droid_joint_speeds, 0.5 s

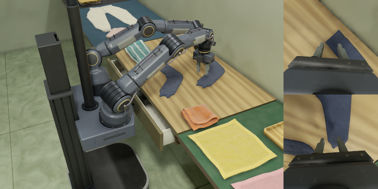R joints -17 65 7 44 -28 80 0, 633 -36 195, 1 -3 -100, 45 -89 4, 41. L joints -18 70 -31 35 -12 58 50, 761 187 197, 40 28 -87, 61 -79 3, 45. Torso joints 419. Base. Camera -194 -1171 1032, 30 75 -59, 92 -39 -4

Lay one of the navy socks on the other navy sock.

[0.00, 0.01, 0.00, -0.02, 0.00, 0.01, -0.02, 0.62, 0.02, 0.02, 0.00, -0.05, 0.00, 0.04, 0.01, 0.59, 0.000, 0.000, 0.000, 0.000]
